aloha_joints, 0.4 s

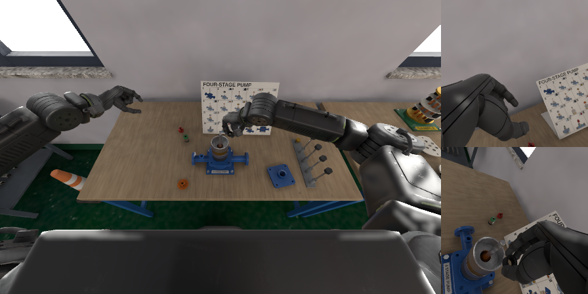R joints 66 39 -78 115 53 -63 38, 482 -35 1080, -4 4 -100, 77 64 -1, 15, tips 13 24 105, 20 49 106, 5 53 105, -9 34 52, -18 34 47. L joints 12 80 -14 121 69 -30 44, 515 281 1191, 30 -50 -81, -94 0 -34, 17, tips 13 -19 104, 13 -60 105, 6 -36 62, -8 -34 56, -18 -33 50. Torso joints 881. Base. Head 0 57. Camera 123 1 1537, 54 0 -84, 0 -100 0
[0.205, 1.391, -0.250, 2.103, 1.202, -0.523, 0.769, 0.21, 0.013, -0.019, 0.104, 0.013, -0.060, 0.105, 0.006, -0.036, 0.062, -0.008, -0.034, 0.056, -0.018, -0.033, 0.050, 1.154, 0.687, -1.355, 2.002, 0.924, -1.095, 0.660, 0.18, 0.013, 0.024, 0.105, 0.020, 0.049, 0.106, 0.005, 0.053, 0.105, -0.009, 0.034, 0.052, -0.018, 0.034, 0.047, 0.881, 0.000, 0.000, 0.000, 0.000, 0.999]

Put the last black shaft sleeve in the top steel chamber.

[0.202, 1.395, -0.247, 2.106, 1.202, -0.521, 0.773, 0.21, 0.012, -0.019, 0.104, 0.013, -0.061, 0.105, 0.006, -0.037, 0.062, -0.008, -0.034, 0.055, -0.017, -0.032, 0.050, 1.190, 0.594, -1.355, 1.842, 1.023, -1.038, 0.495, 0.00, 0.014, 0.028, 0.104, 0.020, 0.047, 0.105, 0.005, 0.052, 0.105, -0.009, 0.034, 0.052, -0.018, 0.034, 0.046, 0.881, 0.000, 0.000, 0.000, -0.001, 0.999]
